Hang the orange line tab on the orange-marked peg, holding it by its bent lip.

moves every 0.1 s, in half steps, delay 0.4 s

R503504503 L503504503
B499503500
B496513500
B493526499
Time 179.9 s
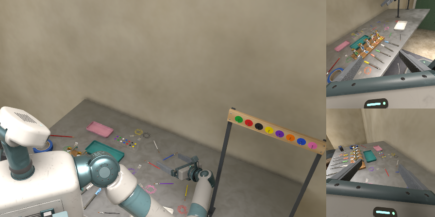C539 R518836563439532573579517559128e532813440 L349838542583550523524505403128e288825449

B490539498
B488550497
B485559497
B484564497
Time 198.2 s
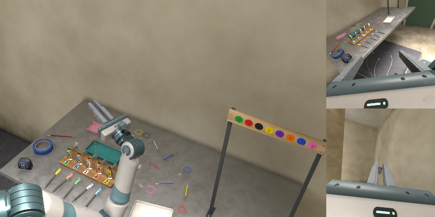C539 R435731539434478572574500568014e459824463 L297838506583550523524505403128e236825413

R635478440500530500500e554476458
R638480438500534500500e552476457
R640484437500536500500e550478456
R640486437500536500500e545478457
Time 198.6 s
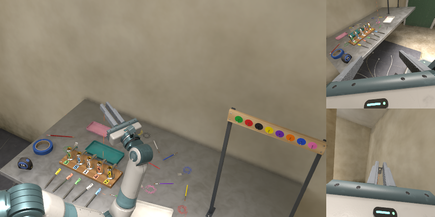C539 R450727532443478579581500559014e464822459 L297838505583550523524505403128e236825413

R641490435500536500500
R644492436500538500500
R645496434501538502500
R645498434501538502500
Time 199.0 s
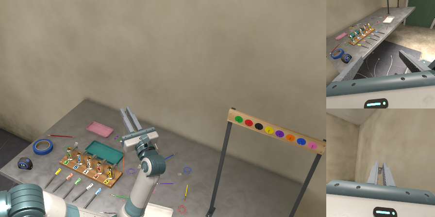C539 R471724522458478588590499543014e471819453 L298838505583550523524505403128e236825413

R648500435501540502500
R648500435500540500500
R650502436500540500500e534474466
R650500436500540500500
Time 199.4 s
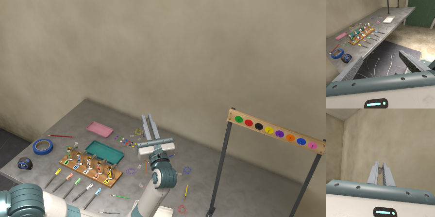C539 R492722511476479595597499525014e476817448 L297838505583550523524505403128e236825413

R650502436500538500500
R648502437500538500500
R649502439501538502500
R649500439501538502500
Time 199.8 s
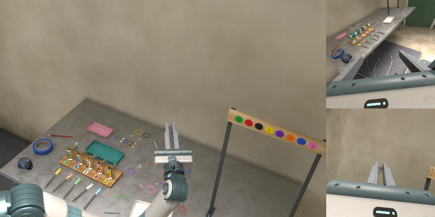C539 R515722501496478598600499504014e480814443 L298838505583550523524505403128e236825413

R652502439501538502500
R653502441500536500500
R653502444500534500500
R654502448500534500500
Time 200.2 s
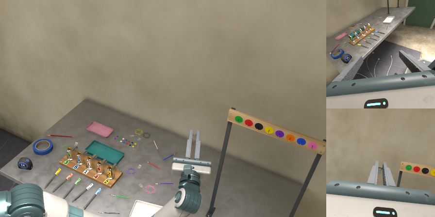C539 R538722491515478596599499485014e484811440 L297838505583550523524505403128e236825413

R654502451501532502500
R655502452501532502500
R655502458500528503500
R655504465498526501500
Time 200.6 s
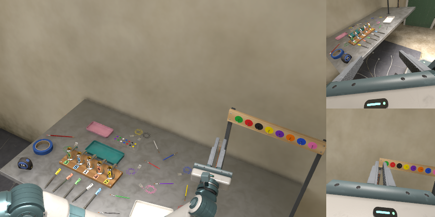C539 R561722481532478592594499467014e489806437 L297838505583550523524505403128e236825413

R649504476498524501500
R642504487500522500500
R622502503500518500500
R603502518500514500500
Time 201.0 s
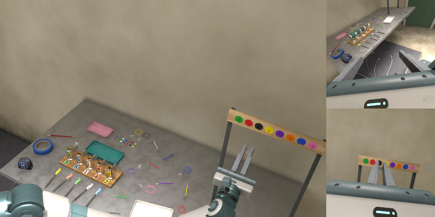C539 R584722473546478586588500453014e495798436 L298838505583550523524505403128e236825413

R574500530
R551500533
R529502528
hold
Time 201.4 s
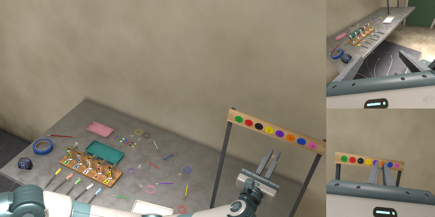C539 R606722470554478581583499444014e501787436 L298838505583550523524505403128e236825414

hold
hold
hold
hold
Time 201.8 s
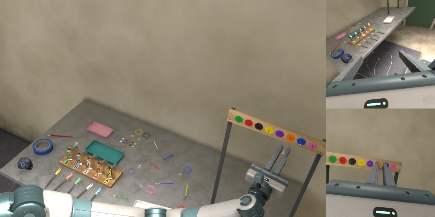C539 R614722474557478579581499442014e504780438 L297838505583550523524505403128e236825414

hold
hold
hold
hold
